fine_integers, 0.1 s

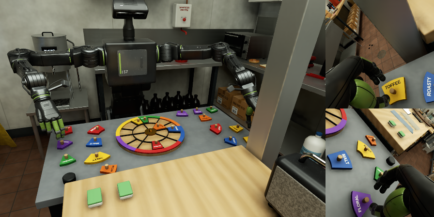R 430 -383 66, 5 3 -100, 93 35 5, 27, tips 15 26 124, 24 68 125, 6 68 125, -9 40 66, -22 39 59. L 634 413 67, 4 1 -100, -98 -18 -5, 28, tips 15 -25 124, 24 -68 125, 6 -69 125, -10 -40 66, -21 -39 60. Base. Camera 1225 -246 522, -84 32 -43, 34 94 3
43045,-38259,6578,17722,25639,741,2747,1521,2563,12420,2388,6792,12530,634,6829,12526,-948,4023,6555,-2165,3874,5949,63377,41335,6657,-23799,19936,-427,2779,1514,-2541,12439,2364,-6778,12538,597,-6863,12531,-1020,-4030,6557,-2125,-3901,5953,0,0,0

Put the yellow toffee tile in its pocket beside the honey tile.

43048,-38268,6575,17722,25640,738,2689,1520,2603,12409,2349,6760,12523,632,6800,12524,-955,3969,6522,-2133,3891,5895,63565,41012,4854,-23796,19941,-425,1806,1514,-3041,12439,2364,-6278,12538,597,-6363,12531,-1027,-4018,6555,-2159,-3988,5926,-2,-6,1
